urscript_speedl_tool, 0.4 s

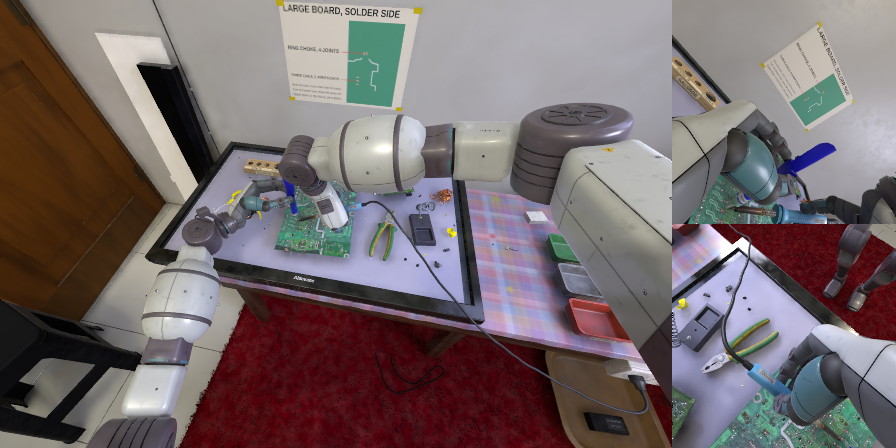R 16 594 521, 19 73 66, 24 61 -75, 13, tips 21 42 153, 31 75 154, 6 75 154. L -141 550 544, 100 -1 9, 9 1 -100, 22, tips 22 -36 153, 30 -80 155, 6 -76 155. Base. Head 0 52. Camera 1315, 0 78 62, 100 0 0

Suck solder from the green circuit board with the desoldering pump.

speedl(in_tool([-0.005, 0.007, 0.006, 0.00, -0.01, -0.01]), a=5) # right
rq_move(255) # right
set_thumb([0.000, 0.000, 0.000]) # right
set_index([0.000, 0.000, 0.000]) # right
set_middle([0.000, 0.000, 0.000]) # right
speedl(in_tool([-0.004, -0.001, 0.002, 0.00, -0.01, 0.03]), a=5) # left
rq_move(240) # left
set_thumb([0.000, 0.000, 0.000]) # left
set_index([0.000, 0.000, 0.000]) # left
set_middle([0.000, 0.000, 0.000]) # left
set_base([0.000, 0.000, 0.000])
set_head([0.00, 0.00])
